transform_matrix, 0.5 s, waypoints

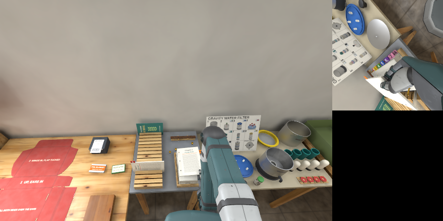R 412 39 156, 97 22 12, 15 -10 -98, 1, tips 15 37 124, 21 53 125, 5 53 125. Base. Camera 21 185 1028, 71 11 -70, 15 -99 0
matrix: 0.209 0.149 0.967 0.412 -0.970 -0.097 0.224 0.039 0.127 -0.984 0.124 0.156; gripper: 0.001; thumb: 0.015 0.037 0.124; index: 0.021 0.053 0.125; middle: 0.005 0.053 0.125
base: 0.000 0.000 0.000

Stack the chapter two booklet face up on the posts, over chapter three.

matrix: 0.222 0.148 0.964 0.410 -0.967 -0.096 0.237 0.042 0.127 -0.984 0.122 0.149; gripper: 0.000; thumb: 0.016 0.048 0.121; index: 0.021 0.048 0.123; middle: 0.005 0.049 0.123
base: 0.000 0.000 0.001
